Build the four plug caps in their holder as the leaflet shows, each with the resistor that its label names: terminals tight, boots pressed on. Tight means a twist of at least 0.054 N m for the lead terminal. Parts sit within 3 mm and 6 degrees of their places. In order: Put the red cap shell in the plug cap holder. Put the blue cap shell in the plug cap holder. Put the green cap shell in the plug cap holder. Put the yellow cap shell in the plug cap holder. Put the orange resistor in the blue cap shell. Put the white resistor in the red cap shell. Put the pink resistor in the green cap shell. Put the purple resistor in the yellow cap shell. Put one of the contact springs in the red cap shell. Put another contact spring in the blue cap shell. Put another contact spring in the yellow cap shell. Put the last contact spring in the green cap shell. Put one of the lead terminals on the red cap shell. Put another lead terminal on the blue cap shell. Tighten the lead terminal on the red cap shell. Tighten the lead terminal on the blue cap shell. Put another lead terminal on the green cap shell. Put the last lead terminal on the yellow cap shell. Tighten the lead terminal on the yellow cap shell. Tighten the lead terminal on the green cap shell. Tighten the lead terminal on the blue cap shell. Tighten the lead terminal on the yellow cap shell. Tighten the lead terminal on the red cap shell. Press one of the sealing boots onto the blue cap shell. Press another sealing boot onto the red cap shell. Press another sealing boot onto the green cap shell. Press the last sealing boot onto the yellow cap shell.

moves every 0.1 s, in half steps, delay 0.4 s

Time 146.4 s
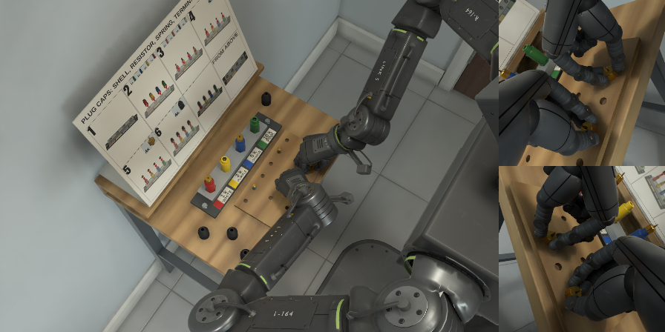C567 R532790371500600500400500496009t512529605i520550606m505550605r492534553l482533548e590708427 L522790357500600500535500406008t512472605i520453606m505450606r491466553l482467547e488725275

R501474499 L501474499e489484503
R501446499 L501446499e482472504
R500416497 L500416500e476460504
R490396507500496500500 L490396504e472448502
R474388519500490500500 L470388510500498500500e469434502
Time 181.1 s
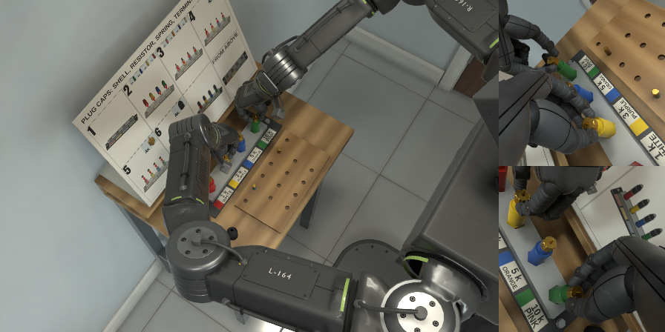C567 R499776397519598492410521538010t512527604i520549606m506550606r492534551l482533547e573694423 L482776372485598486427480434008t513471605i521448606m506451606r492466551l482467546e482701297

R503498497 L503498497
Lt501495498i499506498
hold
R501498499
R501498499500496500500t500504499i500497499m500498499 L501498499500496500500t501496499i499503499
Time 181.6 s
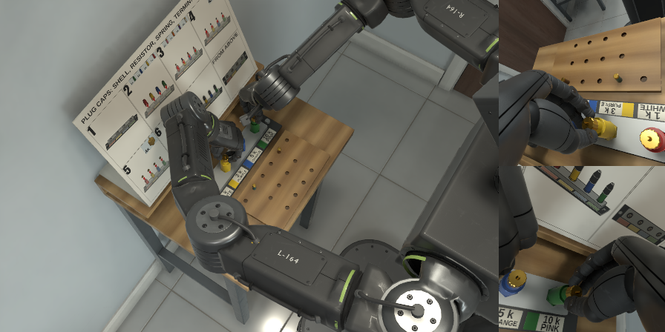C567 R499776397511598484446520582009t513527605i520550606m506549605r492534551l482534546e567696420 L482776373482598498403481486008t512470605i521448606m506451605r492466551l482467546e488703307

R501498499500482500500t500501500i500499500m500499500 L501498499500482500500t500499500i500501500
R500498497500460500500t500499500i500501500m500501500 L501498499500460500500t500501500i500499500m500499500
R500498497500420500500t500499500i500502500m500502500e521484516 L500498497499422501500t500501500i500498500m500498500e475490457
R500500497500384500500t500498500i500502500m500503500 L499498499499388501500t500502500i500498500m500497500
R501500496500360500500t500497500i500503500m500503500e527470522 L499498499500364500500t500502500i500497500m500497500e464466434
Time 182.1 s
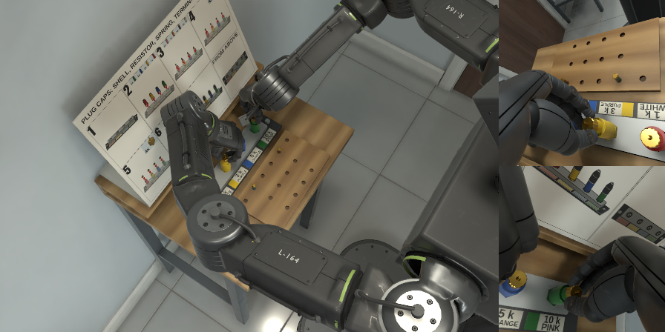C567 R499776397511598484444520581010t513527605i520550606m506549605r492534551l482534546e568696420 L482776373482598497403481484009t512471605i521448606m506452605r492466551l482467546e488703307

R501498496499354501500m500503500 L500496500503356500500t500503500i500497500m500496500
R501496496499358501500t500499500i499503500 L501496499503360500500i500499500
R500496497497366503500i500501500r500500502l500500501 L501496499504368499500r500500501l500500501
R499496499497368503500l500499502 L503498497503372497500i499501500r500500502e493468490
R500496497497368503500t500501500l501499502 L503498497503372497500r500501502l500500503e497498491
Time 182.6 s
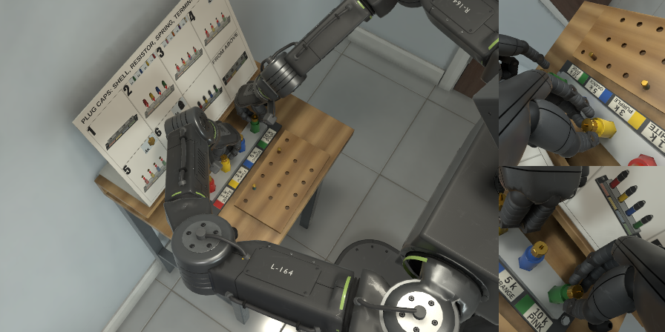C567 R499776397521598497404521517017t513524605i520553606m506553605r492534551l482534546e572691423 L482776372487598483442479421015t512474605i521445606m506448605r492466551l482467546e481698296

R501496496497364503500r500500502l501499502 L500498497501368499500i499501500r500501502l501501502
R503498494496358501500l500499502 L499498499501362501500r500500502l500500501
R503498494497352500500 L497498500503354503500l500500501
R506498494497348500500r500500501l500500501e433530443 L499498499503350503500l500500501e518524547
R504498496497368500500e434510444 L497498497500370503500
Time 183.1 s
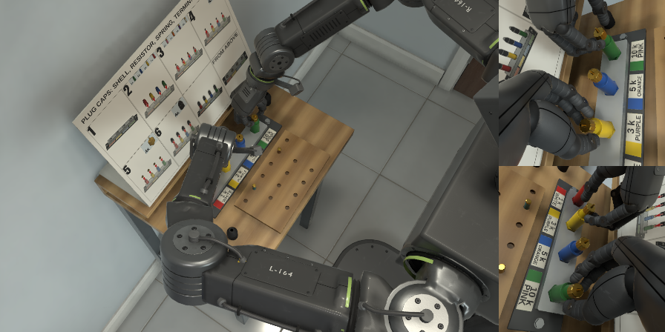C567 R499776398515598515432521430017t513524605i520555606m506554605r492534554l482533548e572695423 L482776372507598480531479407017t512475605i520445606m506446605r492467553l482467549e479692293

R504498496497416500500 L500498497500418503500
R503498497500460500500 L503498497499460501500r500500501
L503498497
hold
R501498499
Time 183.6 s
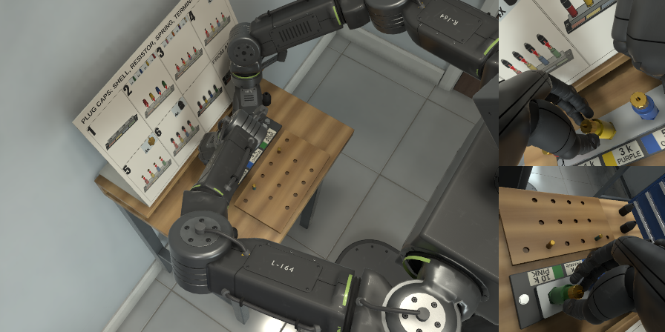C567 R499776397497598518518518403017t513524605i520554606m506554605r492534555l482533550e562701414 L482776372518598495593481470017t512476605i520446606m506446605r492466555l482467550e482696299

Rt499504500i500496500m500497500 Lt501497500i500504500m500503500
R501498499500504500500t499507500i500493500m500494500 L501500499500504500500t501494500i500506500m500505500
R501498499500508500500i500493500 L501500499500508500500i500506500m500506500
R501498499500512500500t500503499i499493499 L501498499500512500500i500507500m500506500
R501498499500516500500t501506498i499497499m500498499 L501498499500516500500t500495499i500503499m499502499r500500499
R501498499500526500500t501508497m499498498r500500498l500501498 L501500499500526500500t500493497r500500498l501499498
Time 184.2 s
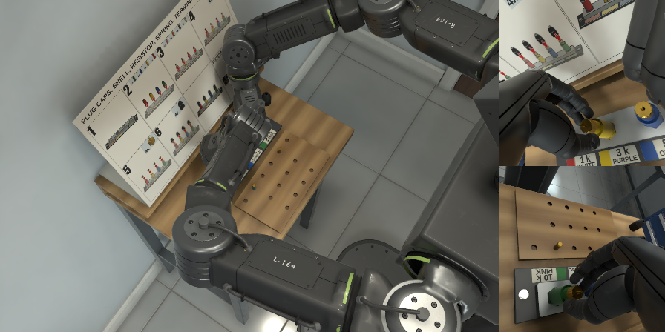C567 R499776397496598518524519405014t513526605i520553606m506553606r492534555l482533550e561701413 L482776372519598495595481475014t512474605i520448606m506447605r492466556l482467550e483697300

R501498499500540500500t501508498 L501500499500538500500r500500497e494490491
R500498500501572501500i499497498r500500497e529490527 L503498500500570500500t500495498
R500498500501606501500i499496498m500497499l500500498 L504498499500604500500i499503499r500500498l500500498
R500498500501632501500e546468542 L504498499500630500500e486476469
R500498500500642500500 L504498499503640500500
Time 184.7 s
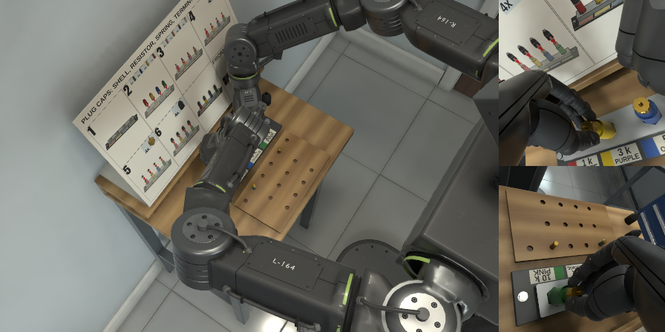C567 R499776397498598519512519402009t512528605i520550606m505551605r492534554l482533549e563701415 L482776372518598493591481464009t513472605i521451606m505450606r492466554l482467549e482696298

R500498500499638501500 L503498500503634500500
R500498500497630503500e501436510 L501496501504626499500
R501498499499622504500 L501496501503620500500
R501498499500620503500 L503498500504618499500
R503498500499624501500 L504498499501620499500
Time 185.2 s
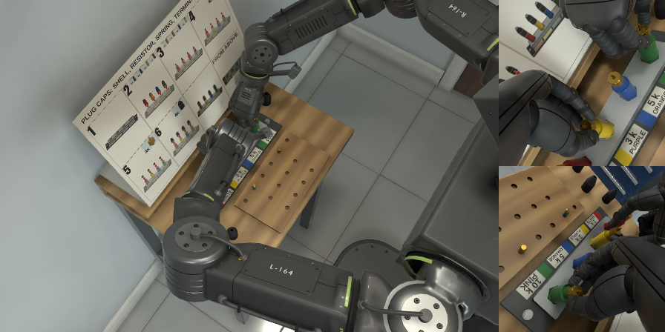C567 R499776397514598516437521425008t512529605i520550605m505550605r492534552l482533546e571694422 L483776372507598481538479410009t513472604i520450606m505450605r492466552l482467546e480691293

R503498500500632503500 L504498499501628499500
R501498501500640503500e508568500 L506498497501638499500e530542554
R500496503503646503500 L506498497501642499500
R503498503501642501500e475552477 L506498497501638499500
R504498501503602503500t504506498r500501499 L506498497501598499500
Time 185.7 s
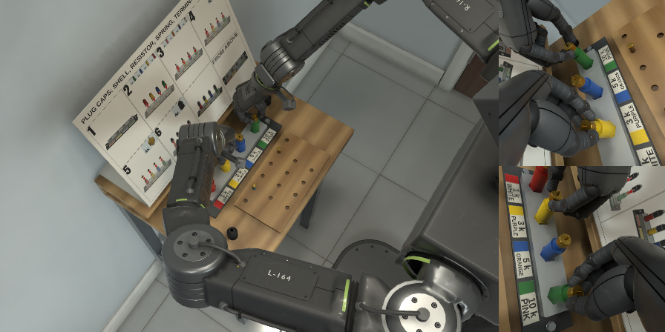C567 R499776397521598499402521503008t512529605i520549605m505550605r492534552l482533546e569685422 L482776372490598482454480413009t513472604i520450606m505450605r492466552l482467546e481699294

R504498499503556500500 L504498496501554499500t497496499i499504499m501502499r500499499
L501498496
L501498499499506501500
L501498499
hold
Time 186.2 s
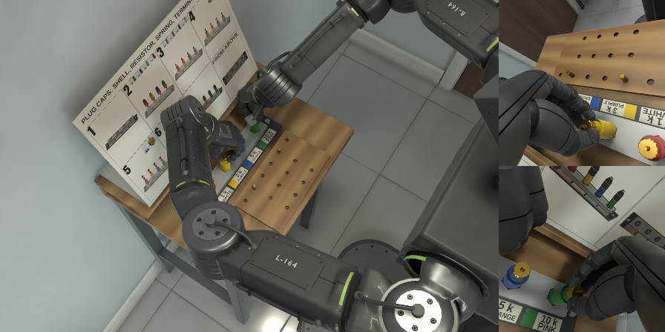C567 R499776397511598484442519579008t510529605i520549605m505551605r492535551l482533546e567694419 L482776373482598497404481481009t515472604i520451606m505450605r492466552l482467546e487704306

Rt502503500i499498500m500498500 Lt499498500i500501500m500501500
Rt499500500i499500500m500500501 Lt501500500i500501500m499500500
Rt500499500i500501500m500501500 Lt501501500i500499500m500499500
Rt500499500i500502500m500502500 Lt500501500i500498500m500498500
Rt501498500i500503500m500503500 Lt500502500i500497500m501497500
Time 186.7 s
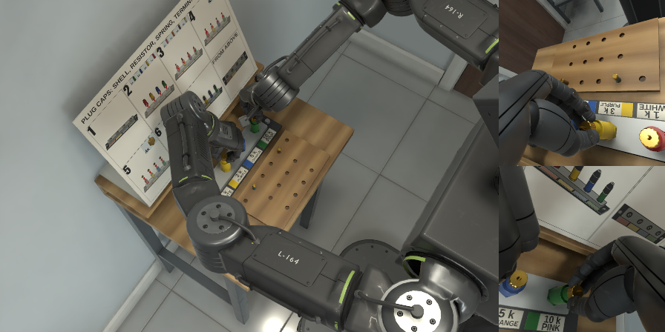C567 R499776397511598484446519582008t511529604i520549605m505551605r492535551l482533546e566694419 L482776373481598497403481486009t513472605i520452606m506450605r492465551l482467546e488704307

Rt501497500i500503500m500503500 Lt500503500i500497500m500497500
Rt502496500i500505500m500504500r500500501l500500501 Lt499504500i500494500m500496500r500500502l500500501
Rr500499502 Lt499502500
Rr500499503 Ll500500501
Rt501499500m500500499l500500501 Lr500500502l500500501
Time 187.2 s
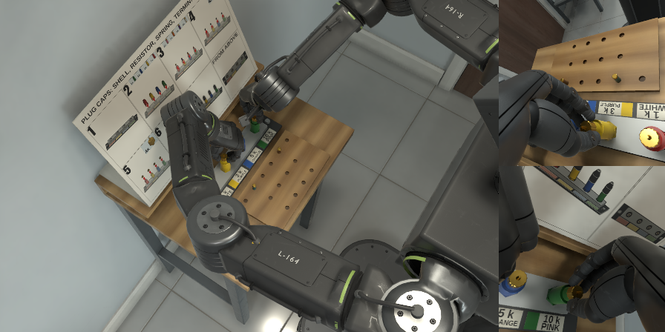C567 R499776397511598484446519582014t510526605i520552606m505553606r492535551l482533546e566694419 L482776373481598497403481486014t514475605i520449606m506447606r492465551l482467546e488704307

Rr500500502l500500501 Ll500500501
Rl501499503 Ll500500501
R501498499500478503500r500500501 L503490497r500500501l500500501
R500498497500440508500e522492517 L503474497l500500501
R501498499500406511500 L501446496500498500500r500501501e486466491
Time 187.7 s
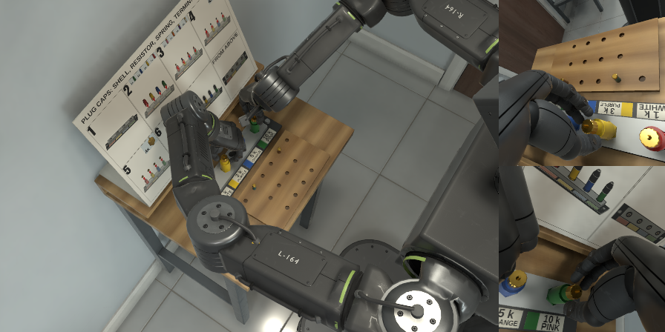C567 R499776397511598484447519582021t512523605i520556606m505556605r492534554l482533548e566694419 L482776373481598497403481486021t513477605i520444606m505444606r492466554l482467548e488704307

R503498497500386514500 L499416493500496500500e479444481
R503496497501380516500 L493402476501484499500l501501501e467438451
R504498496500378517500 L484408449504464496500e454444416
R504498496500386514500e515472510 L474434428507450493500e455460385
R503496497500400514500 L470462418507444490500
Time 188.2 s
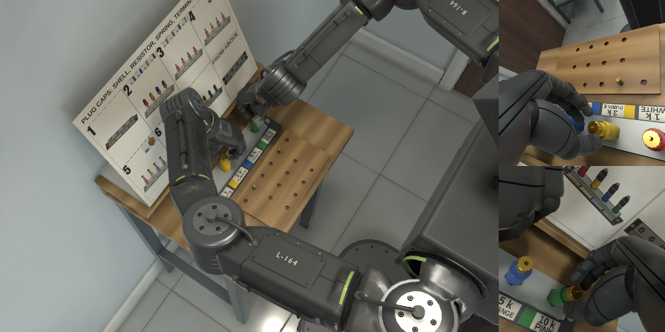C567 R499776397512599489416516552021t512523605i520556606m505556605r492534555l482532550e571692423 L482769372481598497403481485021t513477605i520443606m505444606r492466555l482467549e485699305

R499494499500414514500e506498503 L470482418507444490500
R497496500500420514500e525546509 L471494416506442492500
R500498500500414514500e542596509 L469496408506434492500
R504498499498406513500 L465498398507426490500
R506496500497426511500 L459498386509420489500
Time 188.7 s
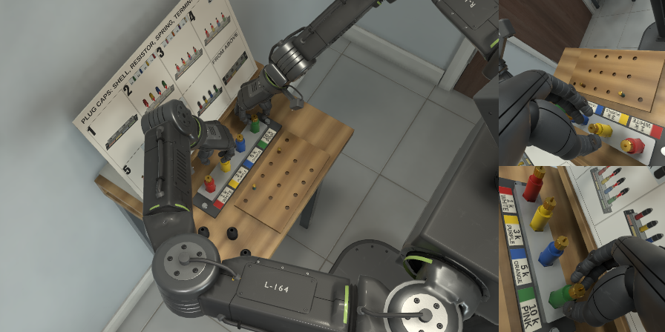C567 R500776397508600498403507476021t512523605i520556606m505556605r492534555l482532550e575686425 L477756359486599496412486455021t513477605i520443606m505444606r492466555l482468550e477690283

R504496499497456508500 L458500379510416487500
L460500385510420487500e536490362
L467500401507430490500
L477510430506452494500
L489520460503472497500
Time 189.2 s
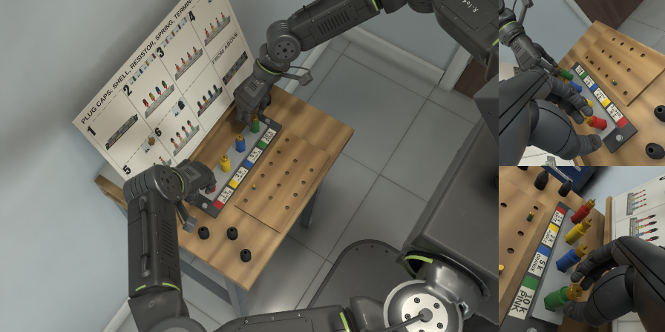C567 R499776398501600499429500429021t512523605i520556606m505556605r492534555l482532550e581701426 L470756338494600497447494415021t513477605i520443606m505444606r492466555l482468550e478689253

L496526484501488499500
L500524494
L501516499
hold
hold
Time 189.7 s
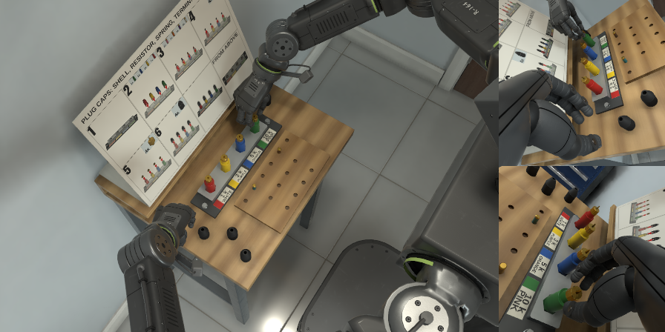C567 R499776397500600499431500428021t512523605i520556606m505556605r492534555l482532550e581702426 L465759324500600500479500402021t513477605i520443606m505444606r492466555l482468550e484689237

hold
hold
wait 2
L501498501
hold
hold
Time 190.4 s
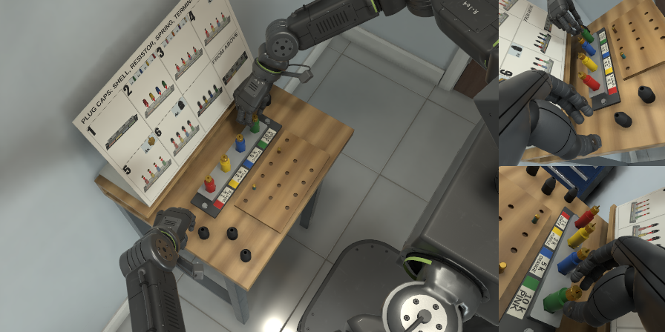C567 R499776397500600499431500428021t512523605i520556606m505556605r492534555l482532550e581702426 L465761324500600500479500402021t513477605i520443606m505444606r492466555l482468550e484690237

hold
Rt500506500i500494500m500495500 L503498500
hold
Rt500506500i500493500m500495500
Rt500505500i500495500m500495500
Rt501504499i499497499m500499500
Rt501510496i499495497m500497498r500500499l500501499
Rt502516494i498493497m500495497r500500497l500500498
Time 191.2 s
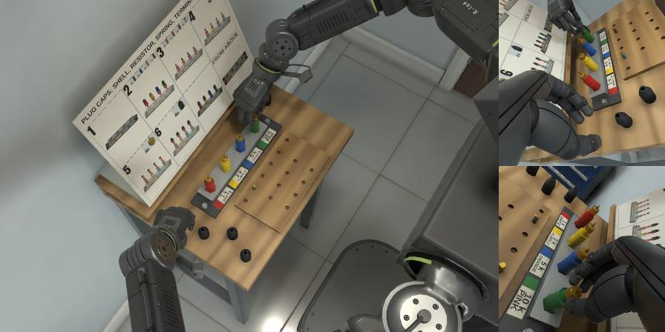C567 R499776397500600499431500428011t512528605i520551606m505551605r492534555l482532550e581702426 L465761324500600500479500402021t513477605i520443606m505444606r492466555l482468550e483690237

Rt502516494i498492497m500494497
R503500500501512499500i498491497m500493497l501500498
R503500500503534500500r500500498l501500498
R503500500503556500500r500500498e494452508
R504500499501568501500m499493497r500500498l500500498
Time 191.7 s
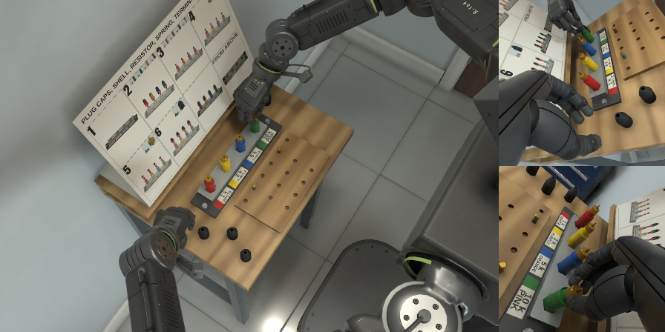C567 R499776397500600499431500428007t512530604i520550605m505550605r492534553l482533549e581702426 L465761324500600500479500402021t513477605i520443606m505444606r492466555l482468550e483690237

R506500497500572500500e490454504
R506500494499574501500t505515495r500500498l500500498e517510506
R503500497499580501500e534560503
R501498501500588503500
R501498504501608504500t508515494i499494498m500492496r499501498l500501499
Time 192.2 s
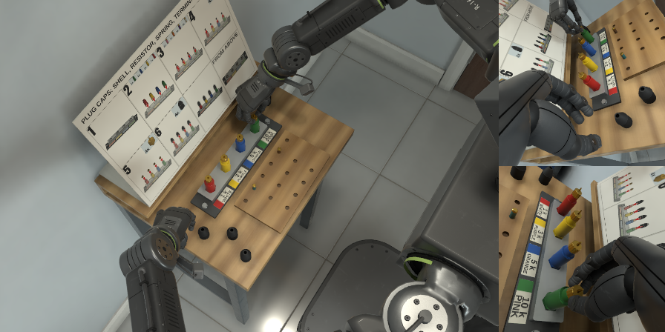C567 R499776397501600501410501457006t509530604i520548605m505550605r492534550l483533546e580693427 L465761324500600500479500402021t513477605i520443606m505444606r492466555l482468550e483690237

R500498503501616504500
R500496503501588504500
R501496501503546503500t510514495m499491496r500501499l500501499
R503498503501498501500e497496500
R503498503500472500500
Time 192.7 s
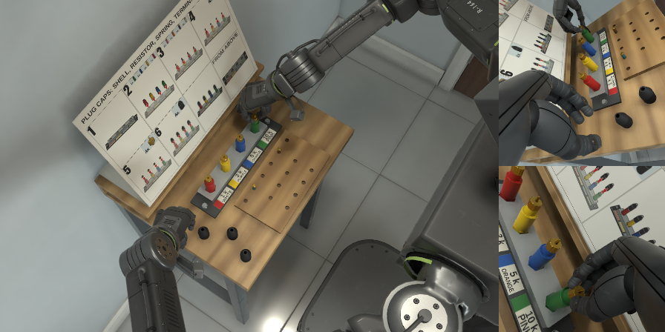C567 R500776397501600500402501522005t508531603i521547605m505551605r492534548l482534544e585706426 L465761324500600500479500402021t513477605i520443606m505444606r492466555l482468550e483690237

R503498503500470500500t512514495r500501500
hold
Rt511514495i497492497l500501500
hold
hold
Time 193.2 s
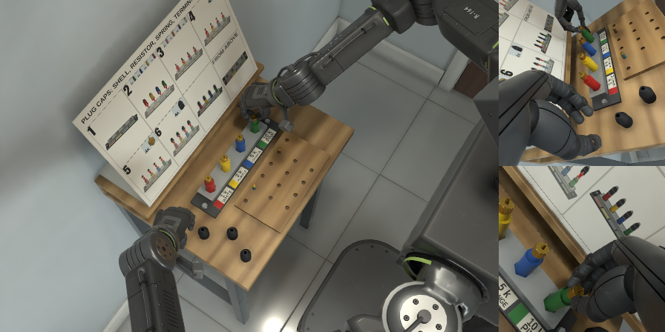C567 R499776397500600500404500529005t509531603i521548605m504550604r492535547l482535543e585707426 L465761324500600500479500402021t513477605i520443606m505444606r492466555l482468550e483690237

Rt508510497i498494498m500495498
Rt502503499i499498499m500499499
Rt500499500i500501500m500501500
Rt500499500i500501500m500501500
Rt501498500i500502500m500502500
Rt501498500i500502500m500503500
Rt502495500i500507500m500505500r500500501l500499501
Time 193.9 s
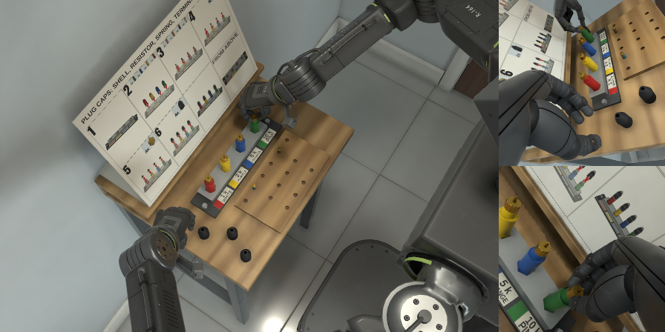C567 R499776397500600501403500526007t509530604i521549605m504550604r492536547l481535543e585707426 L465761324500600500479500402021t513477605i520443606m505444606r492466555l482468550e483690237

Ri499506500l501498504
Rt502496501i499504500m501502501r500498505l500499503
Rr500499503l501498503
R503498500500492500500r500498504l501498503
R503500500500456497500t501500500r500498503l501499502
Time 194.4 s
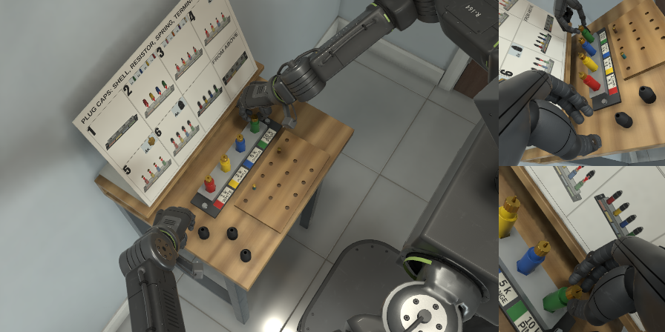C567 R499776397500600501403500526018t511525604i521555605m504555605r492536548l482534544e585707426 L465761324500600500479500402021t513477605i520443606m505444606r492466555l482468550e483690237

R503500500500422497500t501500500r500499503
R503498500499406499500l500500501e486436511
R501496501499410501500l500500501
R500494506499416501500r500501501
R497494506500418503500
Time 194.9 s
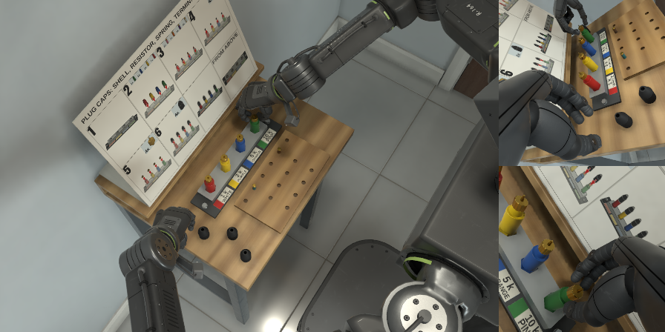C567 R500776397502600501400502506020t512523605i520556605m505556605r492533554l482532548e585704427 L465761324500600500479500402021t513477605i520443606m505444606r492466555l482468550e483690237

R497494503499416501500e494540489
R499494499497424503500l500500501
R503496497494448503500
R503498497497474503500
hold
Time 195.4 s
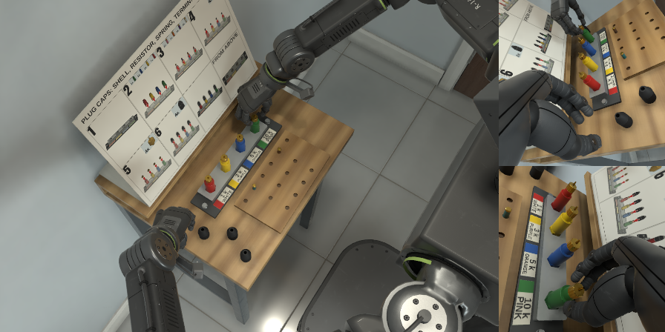C567 R499776398501600502416502446021t513523605i520556605m505556605r492534555l482532549e581697427 L465761324500600500479500402021t513477605i520443606m505444606r492466555l482468550e483690237

hold
R503498500
Rt500502500i500498500m500498500
Rt500506500i500495500m500495500
Ri500495500m500495500
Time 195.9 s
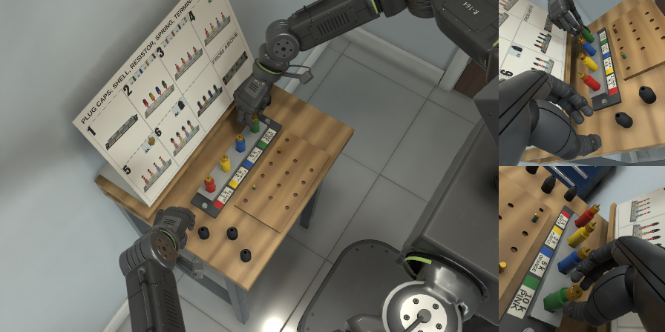C567 R499776397500600500430500428021t513523605i520556605m505556605r492534555l482532550e581703426 L465761324500600500479500402021t513477605i520443606m505444606r492466555l482468550e483690237

Rt500505500i500495500m500494500
Ri500496500m500497500
Rt501506498i499497499m500497498l500501499
Rt501513495i499495498m500495497r500500498l501500498
Rt502517493i498494497m500493496l501500498
R501500499500502500500i499493497r500500497l501500498
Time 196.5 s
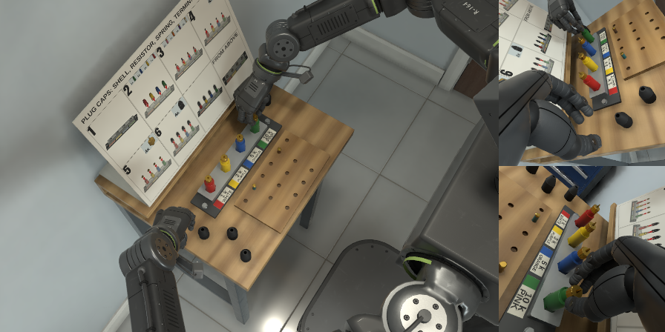C567 R499776397500600501430500428010t513528605i520551606m505550606r492534555l482532550e581703426 L465761324500600500479500402021t513477605i520443606m505444606r492466555l482468550e483690237

R503500500500524500500i499492497m499492496l501500498
R503500500500554500500t501514495r500500498l500500498
R504498501500576500500r500500498l500500498
R506498497499584501500e513480510
R504498496499584501500t503514495r500500498l500500498e524524505
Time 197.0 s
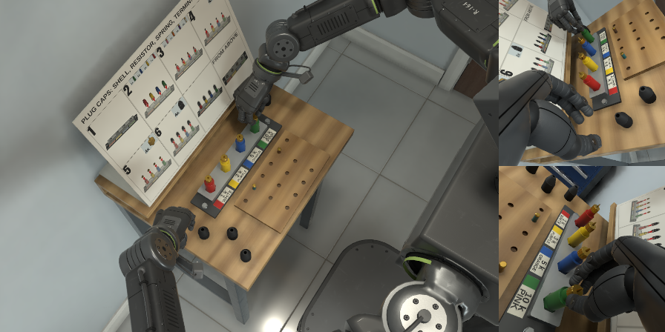C567 R499776397500600500430500429007t513530604i520550605m505550605r492534553l483533548e581702426 L465761324500600500479500402021t513477605i520443606m505444606r492466555l482468550e483690237

R501498496499592501500
R500498500500604503500t506514495r500500498l500501498
R500496503501598504500
R500496503501568504500t510513495m500491496r500501498
R500496503501520504500
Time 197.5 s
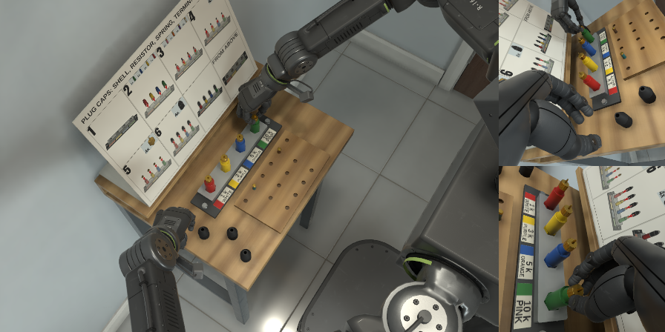C567 R500776397502600500403502474005t509531603i521549604m504550605r492534550l482533545e585701428 L465761324500600500479500402021t513477605i520443606m505444606r492466555l482468550e483690237

R501498501501472501500
R501498501500450500500t510514496m500490496r499501499l500501500
R501498501500460500500
hold
hold
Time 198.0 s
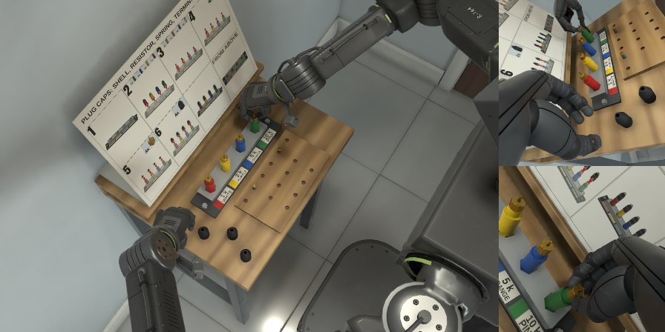C567 R500776397500600500402500520005t508532603i521547604m504551605r492535548l482534543e587709426 L465761324500600500479500402021t513477605i520443606m505444606r492466555l482468550e483690237

R501498501500498500500
hold
Rt507514495i497493498r500501500
Rt506511496i498494498m500493497
R501498499t502504499i499498499m500497499
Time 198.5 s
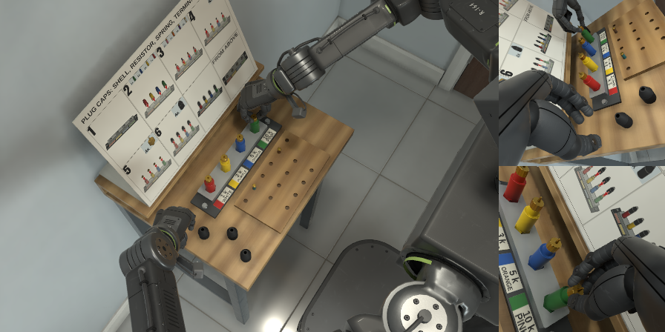C567 R499776397500600500400500499005t511531604i521549605m504550605r491535547l482535543e587706427 L465761324500600500479500402021t513477605i520443606m505444606r492466555l482468550e483690237

Rt500499500i501500500m500501500r500499500
Rt500499500i500501500m500501500
Rt500498500i500502500m500502500
Rt500498500i500503500m500502500
Rt500494500i500506500m500505500l500500501
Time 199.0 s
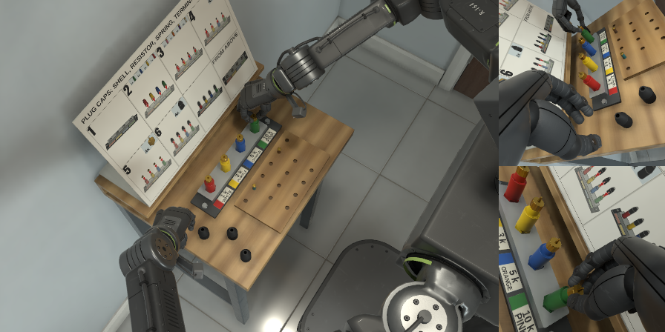C567 R499776397500600500400500499006t512531604i521549605m504550606r491536547l482535543e587706427 L465761324500600500479500402021t513477605i520443606m505444606r492466555l482468550e483690237

Rt501495500i499506500m501504500r500498502
Rt501496500i499503500r500499505l500498505
Rt501498500r500500504l500499503
R503500500500496500500r500500503
R503500500500472500500r500500502l501500501e489474503
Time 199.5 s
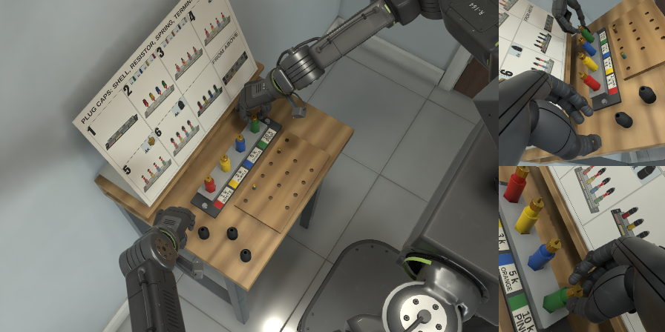C567 R499776397500600500400500499016t511526604i521554605m504555606r491535547l482535544e587706427 L465761324500600500479500402021t513477605i520443606m505444606r492466555l482468550e483690237

R504500499499442499500i499500500
R501498501500420500500r500500502l500500501
R499496504500412500500l500500501
R496494504500412503500r500500502l500500501e480518488
R499494501499414501500l500500501
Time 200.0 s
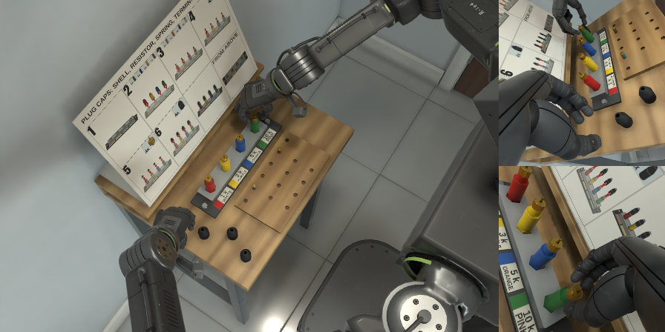C567 R500776397501600500400501491020t512523604i521556605m505556606r492534553l482533547e586703428 L465761324500600500479500402021t513477605i520443606m505444606r492466555l482468550e483690237

R500496497497438503500l500500501
R503496497
hold
hold
R503498500500498500500
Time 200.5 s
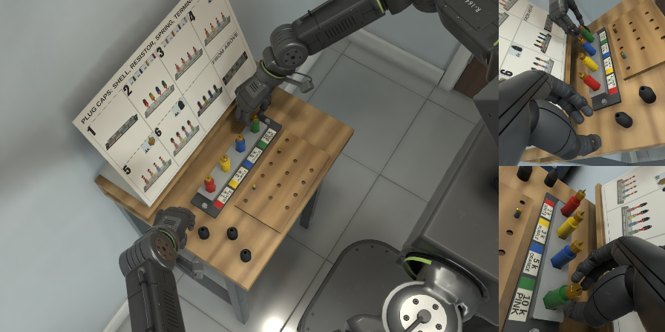C567 R499776398501600501424502435021t512523604i520556605m505556606r492534555l482533549e582703426 L465761324500600500479500402021t513477605i520443606m505444606r492466555l482468550e483690237

hold
hold
hold
Rt500505500i500497500m501494499
hold
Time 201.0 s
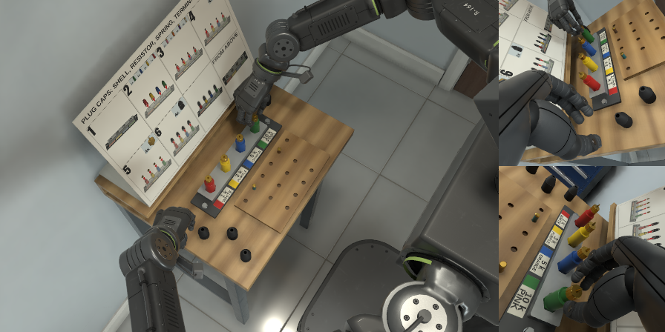C567 R499776398500600500431500428021t512523604i520556605m505556606r492534555l482533549e582704426 L465761324500600500479500402021t513477605i520443606m505444606r492466555l482468550e483690237

Ri500496500m500495500
Rt500504500i500496500m500496500
Rt500504500m500496500
Rt500499500
R503500500500518500500t501506498m500498498
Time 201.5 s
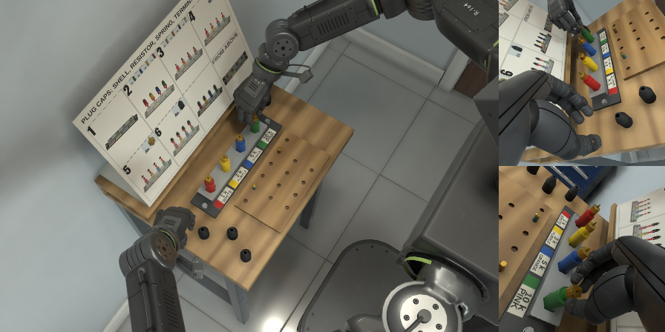C567 R499776398500600500431500428012t512527604i520553605m505551605r492534555l482533549e582704426 L465761324500600500479500402021t513477605i520443606m505444606r492466555l482468550e483690237

R503502500500550500500t501512495i499496498m499496497r500500498l501500498
R504500499500578500500t502517494i499494498m499494497e517472514
R506500494499590501500r500500497e525496512
R504498493499594501500t503513496i499492498l500500498e530534502
R503498494500600503500i498492497m500493497r500500498
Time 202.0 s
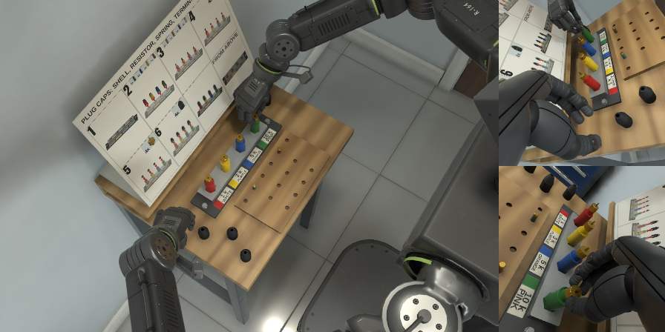C567 R499776398501600501424501435008t512529604i520551605m505549605r492534555l482533549e582703426 L465761324500600500479500402021t513477605i520443606m505444606r492466555l482468550e483690237

R501498499500606503500t505512496r500500498l500500498
R499496501500586506500t507512496i498494498r500500498l501501498
hold
R500498500501498501500t510512496r500500498l500501498
R503500500501456499500t509513496i498490497m500496499r500501498
